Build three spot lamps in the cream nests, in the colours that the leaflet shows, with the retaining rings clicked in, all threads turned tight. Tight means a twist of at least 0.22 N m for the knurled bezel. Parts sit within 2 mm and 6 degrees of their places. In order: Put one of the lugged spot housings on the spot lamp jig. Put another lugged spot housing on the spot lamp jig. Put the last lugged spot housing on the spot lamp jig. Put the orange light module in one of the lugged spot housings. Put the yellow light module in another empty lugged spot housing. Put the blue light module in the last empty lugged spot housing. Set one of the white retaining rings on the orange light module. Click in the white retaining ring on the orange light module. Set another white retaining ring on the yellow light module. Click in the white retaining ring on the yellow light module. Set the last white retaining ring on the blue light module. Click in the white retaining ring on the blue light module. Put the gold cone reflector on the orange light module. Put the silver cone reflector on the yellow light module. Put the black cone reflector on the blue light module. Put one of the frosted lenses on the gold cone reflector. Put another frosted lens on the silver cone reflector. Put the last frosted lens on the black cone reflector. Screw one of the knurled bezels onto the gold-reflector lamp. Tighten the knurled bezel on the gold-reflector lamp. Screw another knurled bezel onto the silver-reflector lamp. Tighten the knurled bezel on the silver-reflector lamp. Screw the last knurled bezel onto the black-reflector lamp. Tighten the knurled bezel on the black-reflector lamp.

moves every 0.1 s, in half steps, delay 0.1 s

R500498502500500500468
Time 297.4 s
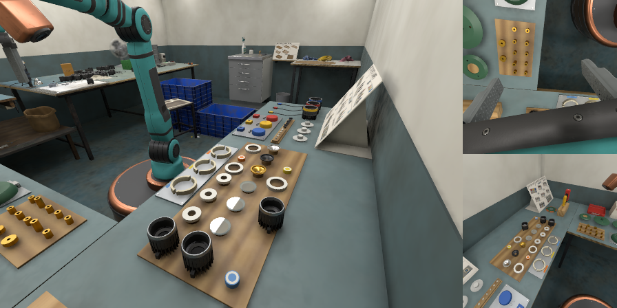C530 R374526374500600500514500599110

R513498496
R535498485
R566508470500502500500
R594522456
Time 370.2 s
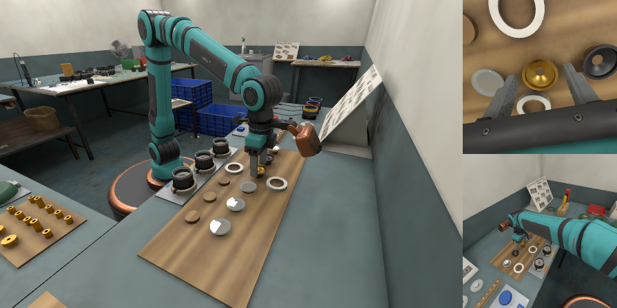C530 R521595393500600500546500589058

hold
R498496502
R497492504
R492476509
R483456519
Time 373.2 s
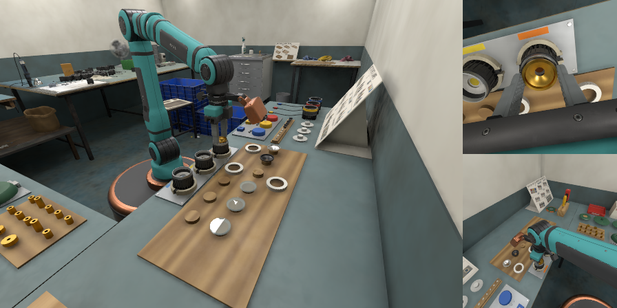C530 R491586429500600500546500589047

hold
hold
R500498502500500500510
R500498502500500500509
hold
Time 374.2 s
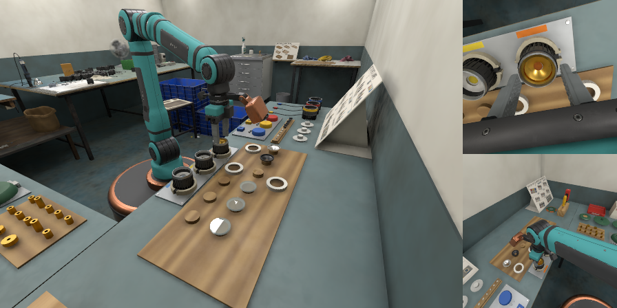C530 R494583429500600500546500589056

R615480500500498500509
R634492501
R641504503
R643512503
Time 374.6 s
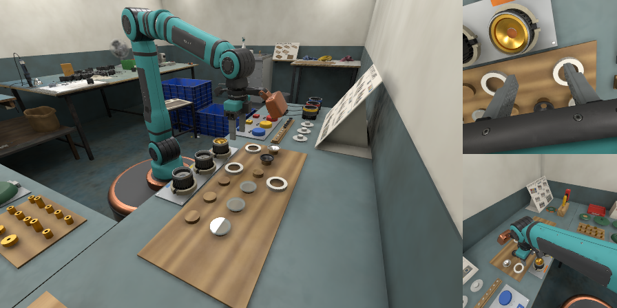C530 R512581428500600500545500589065

R639520502
R635530502
R615538502
R586542504
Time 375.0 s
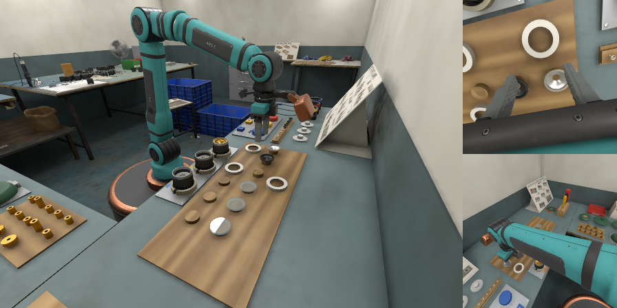C530 R533585429500600500545500589065

R554536503
hold
hold
hold
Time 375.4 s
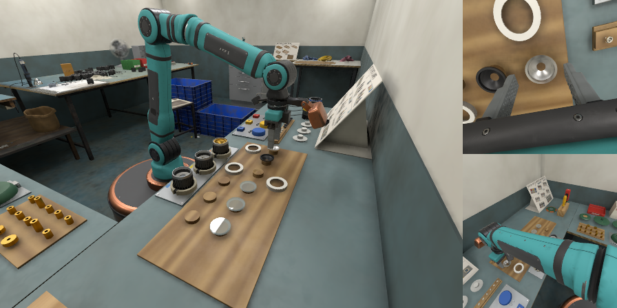C530 R540590429500600500545500589065

hold
R499508504
R499518504
R499524504
R500524502
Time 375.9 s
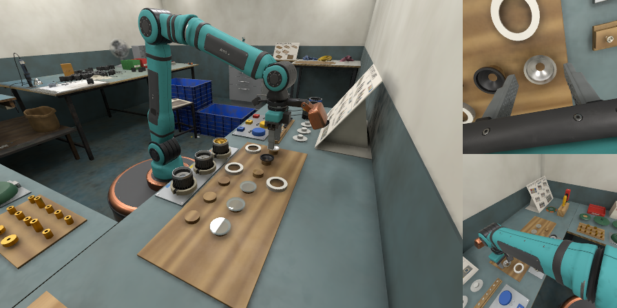C530 R540592429500600500545500589065

R498516502
hold
hold
R500498502498500500475
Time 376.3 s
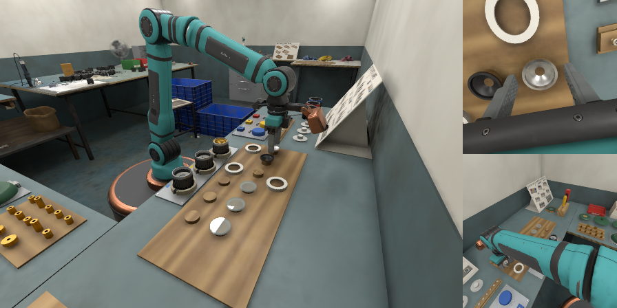C530 R540595429500600500545500589065

hold
hold
R498498502500500500500
R496494501
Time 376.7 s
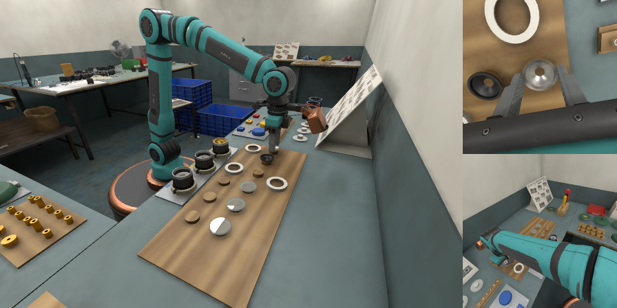C530 R540595429500600500545500589047

R484476497
R467454489500500500490
R433438475
R399434461
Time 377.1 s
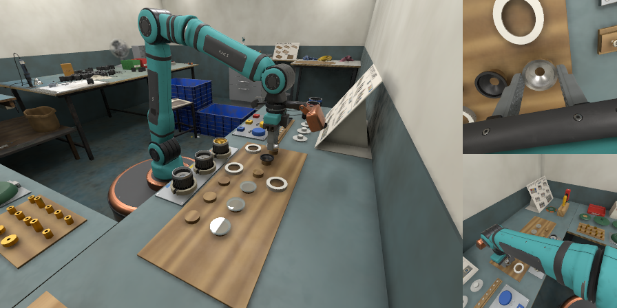C530 R536590427500600500545500589046

R374438453
R361446447
R355454446
R351460444
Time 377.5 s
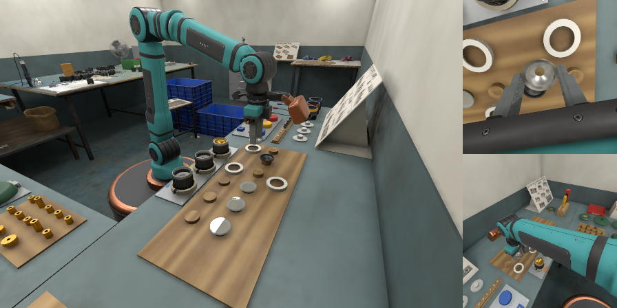C530 R517582420501600500545499589046

R349468443
R349474443
R349486443
R355498446
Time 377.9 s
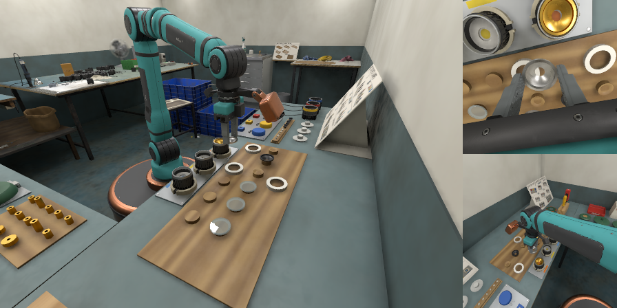C530 R495578411501600500545499589046

R381514457
R414526468
R450526484
R475518492
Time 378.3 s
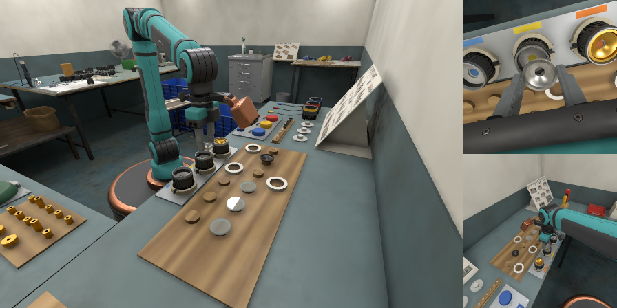C530 R479581405500600500545500589046

hold
hold
hold
hold
R498506502
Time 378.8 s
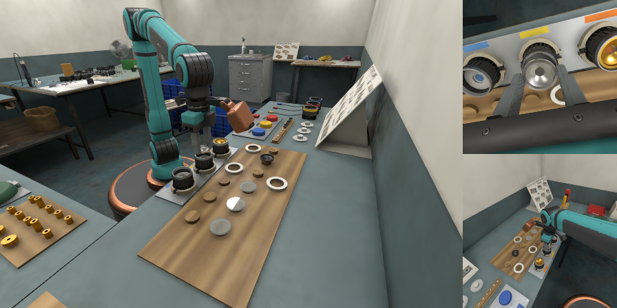C530 R478582404500600500545500589046

R500514502
R500520502
R500520502
R498514502
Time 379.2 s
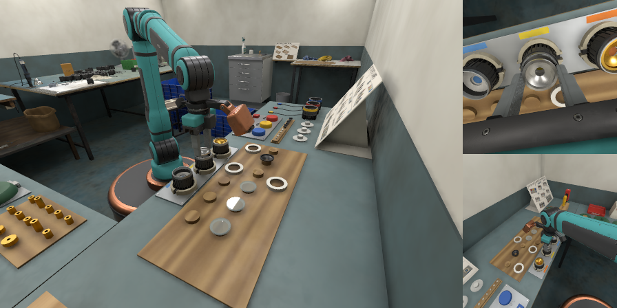C530 R478585404500600500545500589046

hold
hold
hold
hold
R500498502500500500510
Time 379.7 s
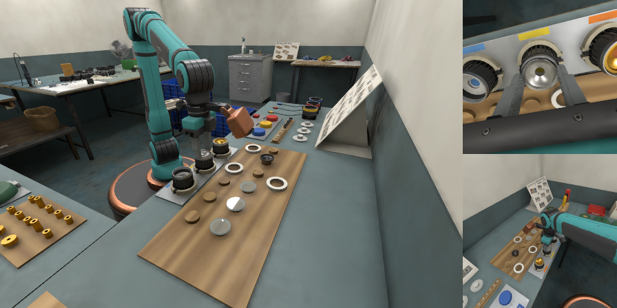C530 R478586404500600500545500589046

R500498502500500500509
hold
hold
R508488503
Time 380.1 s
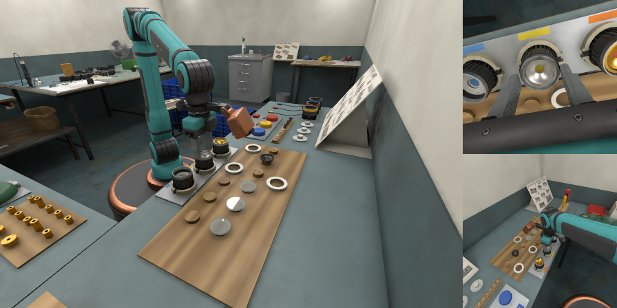C530 R478586404500600500545500589055

R525474506
R557466509
R593468513
R623478518500500500509
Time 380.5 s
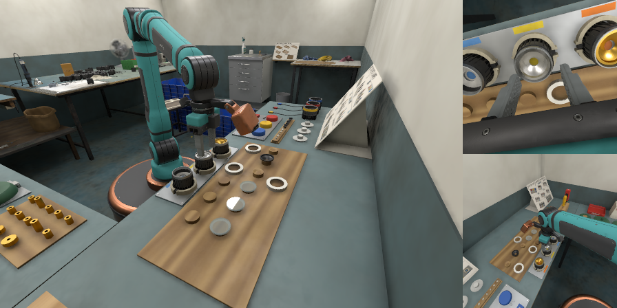C530 R485582405500600500545500589055

R641492521
R648502522
R651510520500500498500
R649520520
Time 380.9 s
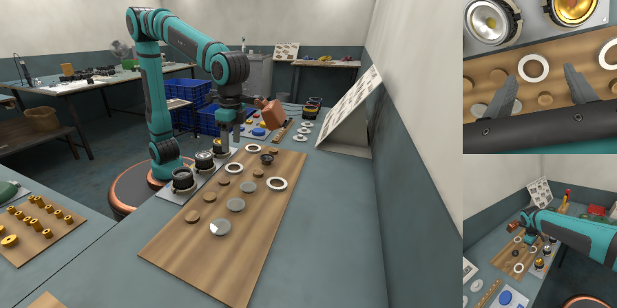C530 R506582408499600500545500589064

R644530521
R627538518
R597542516
R561536510
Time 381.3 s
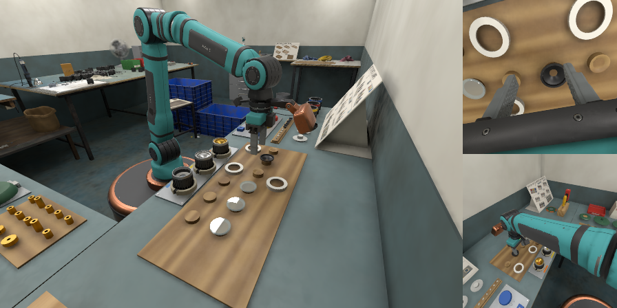C530 R527587410499600500545500589064

hold
R512510504
hold
hold
